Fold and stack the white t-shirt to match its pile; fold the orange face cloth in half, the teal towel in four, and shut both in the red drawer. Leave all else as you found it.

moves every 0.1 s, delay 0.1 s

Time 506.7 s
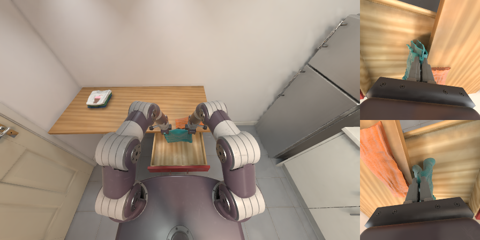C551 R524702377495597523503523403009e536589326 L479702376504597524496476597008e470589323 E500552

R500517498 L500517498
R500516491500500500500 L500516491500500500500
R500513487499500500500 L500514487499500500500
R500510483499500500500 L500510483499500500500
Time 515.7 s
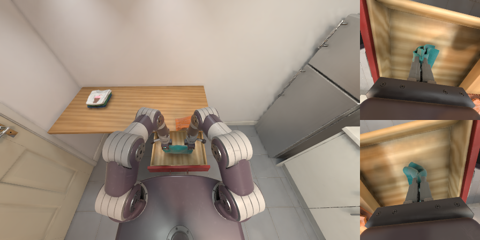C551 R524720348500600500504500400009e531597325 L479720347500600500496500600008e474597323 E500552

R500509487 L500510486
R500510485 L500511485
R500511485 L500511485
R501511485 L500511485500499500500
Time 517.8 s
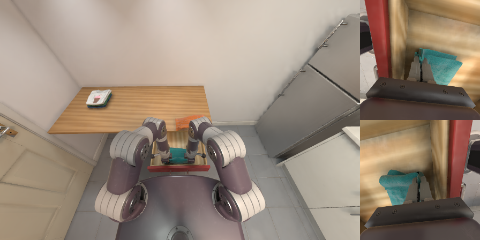C551 R524736332500600500504500400009e528610322 L479736330500600500497500600008e477610321 E500552

L500499499
hold
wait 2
Re500499501 Le495503485
R501500498
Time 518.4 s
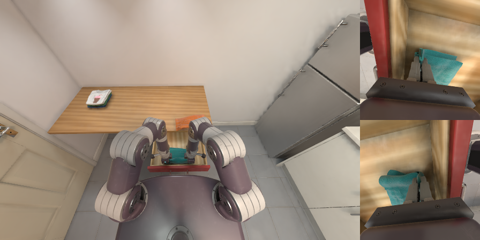C551 R524736332500600500504500400009e527610322 L479736330500600500497500600008e476610319 E500552

hold
R500500499
hold
hold
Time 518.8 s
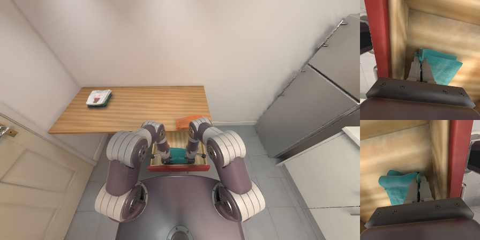C551 R524736332500600500504500400009e528610322 L479736330500600500497500600008e476611317 E500552

hold
hold
R501500499499500500500 L500500499
hold
hold
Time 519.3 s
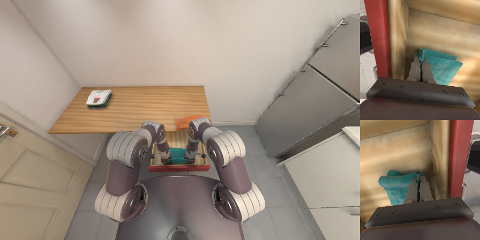C551 R524737332500600500504500400009e528610322 L479737330500600500497500600008e476611317 E500552

R500500498500500500510 L500500499500500500510
R500500497500500500505 L500500497500500500506
R500499496500500500504 L500499496
R500499496 L500498496500500500505
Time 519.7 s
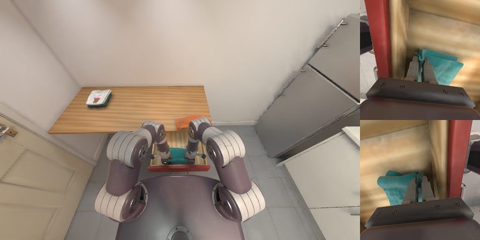C551 R524737331500600500504500400015e527610322 L479737329500600500497500600014e476611317 E500552

R500499496500500500509 L500499496500500500510
R500499496 L500499496
R500499498500500500506 L500499498500500500505
R501500500 L500500501
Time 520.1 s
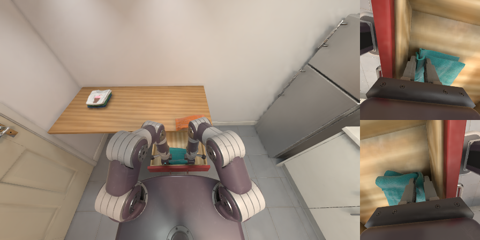C551 R524737330500600500504500400030e527610322 L479736328500600500497500600029e476610317 E500552

R501500501500500500506 L500500502500500500507
R500500502 L500500503
R500500502
L500500501
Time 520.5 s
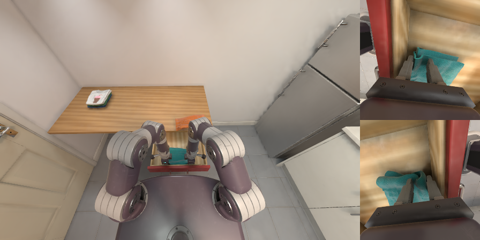C551 R524737331500600500504500400036e527610322 L479737330500600500497500600036e475611317 E500552

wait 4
R500500499
L500500499
R500501499 L500501499
hold
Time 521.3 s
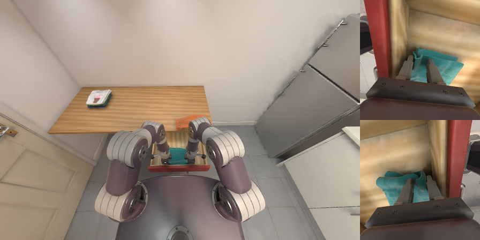C551 R524737331500600500504500400036e527611323 L479737330500600500497500600036e475611317 E500552

R500501500 L501500500
L500501499
L500501499
R500500499
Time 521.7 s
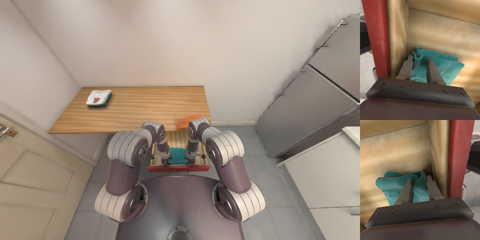C551 R524738331500600500504500400036e527611323 L479738330500600500497500600036e476612317 E500552

R500501499 L500500499
R500501501 L500501501
R500501505 L500501505
R500501510 L500501510
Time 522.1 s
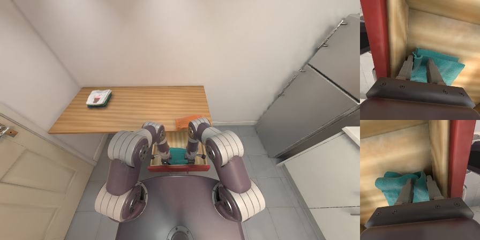C551 R524738332500600500504500400036e527612324 L479738331500600500497500600036e475613318 E500552

R500500514 L500500514
R499500517 L500500517
R499500517 L500500516
R500500516 L500499517
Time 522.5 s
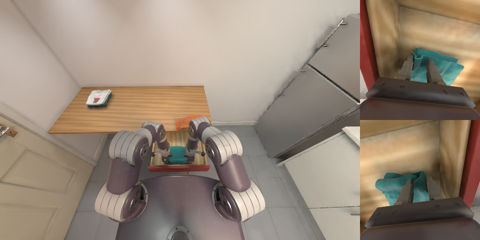C551 R524739338500600499504499400036e528613326 L479739337500600500497500600036e474614320 E500552

R500500517 L500500516
R500500517 L500500517
R500500517 L499500517
R500500517 L499500517
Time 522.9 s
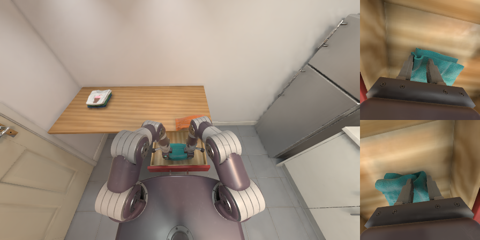C551 R523739346500600500504500400036e530614328 L478739345500600500497500600036e473616322 E500552

R500500517 L500500517
R499500517 L500500517
R500501516 L500500517
R500500517 L500500516
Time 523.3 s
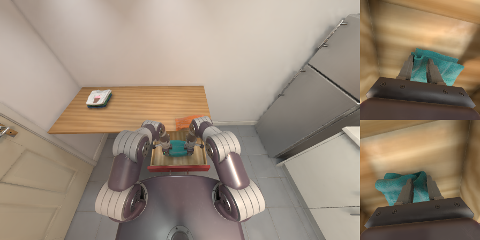C551 R523739352500600499504499400036e531617329 L478739351500600500497500600036e472618324 E500552

R500500517 L500500517
R499500517 L500500516
R499500517 L500500517
R500501516 L500500518
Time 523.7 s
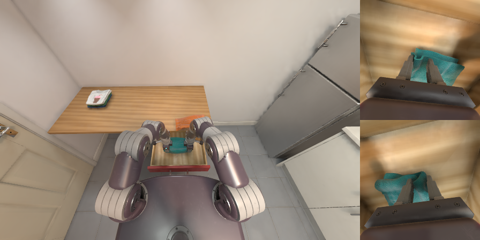C551 R523739360500600499504499400036e532619331 L478739359500600500497500600036e472621326 E500552

R500500517 L500500517
R500500515 L500500515
R500501512 L499500512
R500500508 L499500507
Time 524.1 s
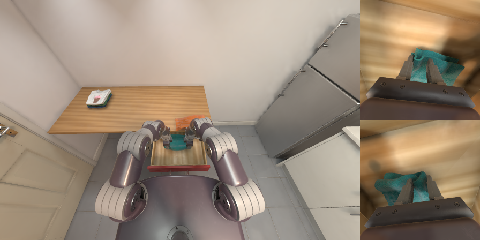C551 R523739366500600499504499400036e533623332 L478739365500600500497500600036e471624327 E500552

R500500503 L500500503
hold
hold
R500495499 L500495499
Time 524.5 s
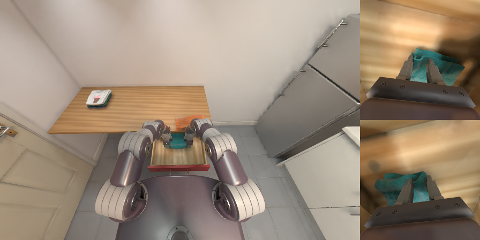C551 R523739368500600500504500400036e533623332 L478739367500600500497500600036e471625328 E500552

R500490499 L500490499
R500485499501500500500 L500485500
R500483497 L500482498
R500485491 L500484492
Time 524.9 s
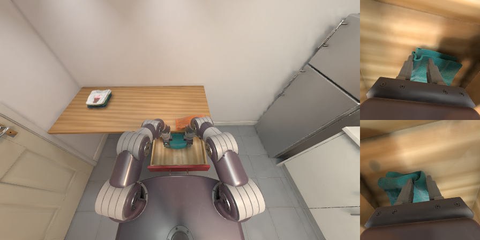C551 R523734367500600501504501400036e533617331 L478734366500600500497500600036e471619327 E500552

R500489486 L500490486
R501494485 L501495485
R501498488 L501498487
R500503491 L500502491
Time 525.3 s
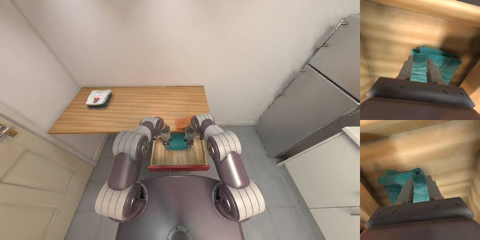C551 R523731363500600501504501400036e532612331 L478731362500600500497500600036e472614326 E500552

R500506495 L500506495
R500510495 L500510496
R500512496 L500512496
R500512496 L500511496
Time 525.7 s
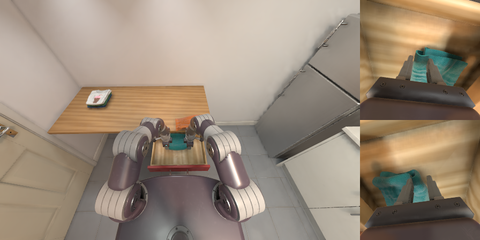C551 R523735361500600500504500400036e532616330 L478735359500600500497500600036e472617326 E500552

R500508496 L500509496
R500504497
hold
hold
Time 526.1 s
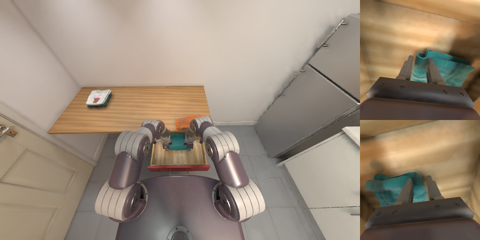C551 R523738360500600500504500400036e532618330 L478738359500600500497500600036e472619326 E500552

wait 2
R500500499 L500500499
R500501499 L500501499
hold
R500501499
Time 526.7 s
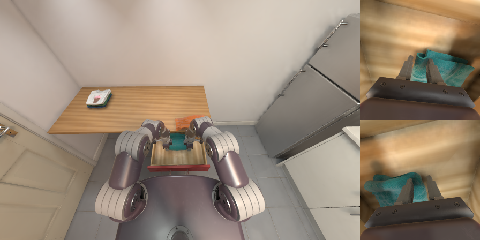C551 R523738360500600500504500400036e532618330 L478738359500600500497500600036e472620326 E500552

R500501500
R500501500 L500500499500499500500
hold
R500500499
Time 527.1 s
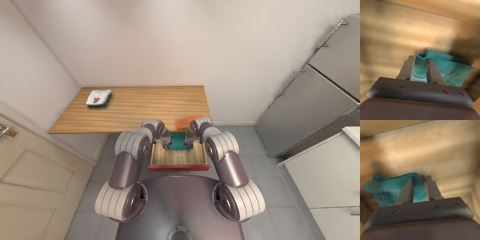C551 R523739360500600500504500400036e532619330 L478738359500600500496500600036e472620326 E500552

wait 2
R500491499 L500492499
R500481500499500500500 L500483499
R501472500 L500473500500501500500
R501466500499501500504 L500467499500501500503
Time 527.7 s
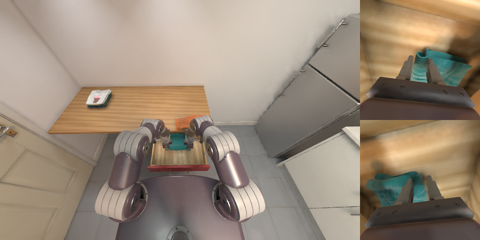C551 R523734360500600500504500400036e532612330 L478734358500600500496500600036e472614325 E500552

R502463501 L500464501
R504463503 L500464502500500500503
R507464505 L499465505
R509464507500500499505 L499465507499500500503
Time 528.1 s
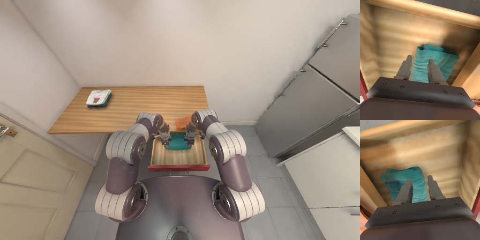C551 R525717362500600500503500400040e534599329 L478717360500600501497499600042e471600324 E500552

R510465508 L498466508
R509466510 L498466510
R510469515 L498469514
R511472521499500500504 L497472519500500501504
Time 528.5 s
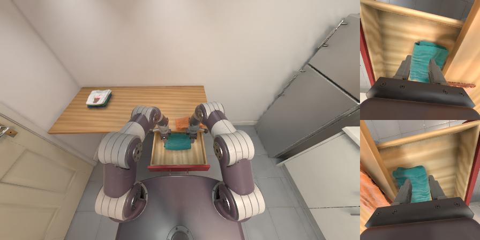C551 R528705365500600500503500400045e537588328 L477705364500600500497500600045e470591323 E500552

R511477526 L497476525
R511481528 L497480527500500500500
R509485524 L497485523
R506488518 L497488517
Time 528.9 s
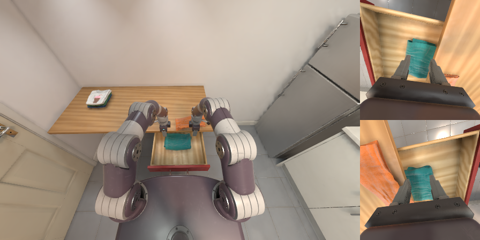C551 R532695376500600499503499400049e541587330 L475695374500600500497500600049e468590325 E500552

R503493509 L499493508
L500497501
hold
hold
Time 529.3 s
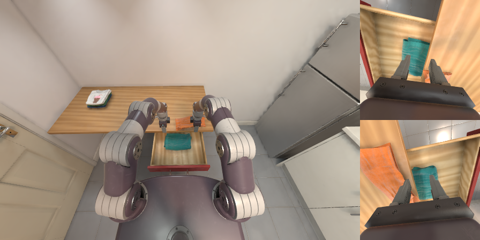C551 R534693380500600499503499400049e541588331 L475693377500600500497500600049e468590325 E500552

R497504493501500500496 L500505494500500500496
R493510487501500500488 L501511487500500500487
R490515480 L501516479
R488518475500499500491 L501519475500500500491
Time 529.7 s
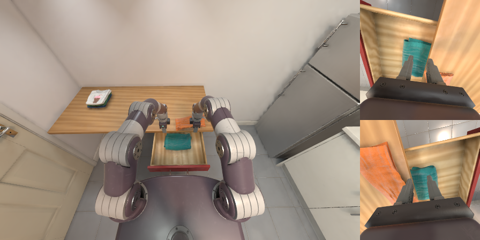C551 R532696377500600500503500400037e540588329 L475696374500600500497500600036e468590324 E500552

R487520473 L501521473
R486521473501500501492 L501522473500500500493
R487521474 L502523474
R488522475500500500497 L502524475500500500497
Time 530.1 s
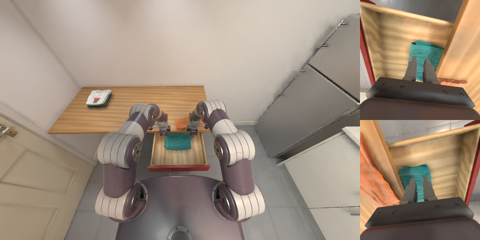C551 R526706365500600501503501400020e535590328 L476707362500600500497500600020e470593323 E500552

R491525478 L502526478
R495529481 L502529482500500500497
R497531482 L502530484
R497531483501500501495 L503530484
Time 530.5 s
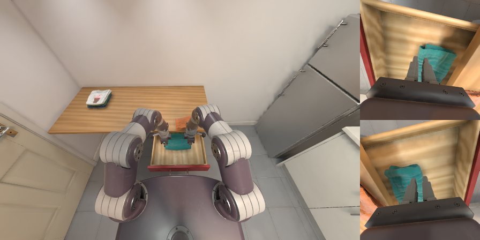C551 R523717358500600500503500400017e532598328 L477718355500600500497500600014e471600323 E500552

R498531483 L503530484
R498531486 L502530486
R498533491 L501531491
R499533497 L501532498501500499497
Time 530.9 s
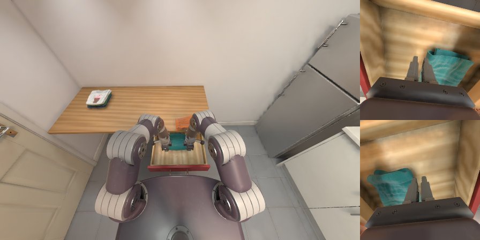C551 R522733351500600501504501400012e530610328 L478733350500600499497501600014e473611324 E500552

R500528500 L500527501501500500497
R500521502 L500519502
R500511504 L500510503
R500503506 L500503506
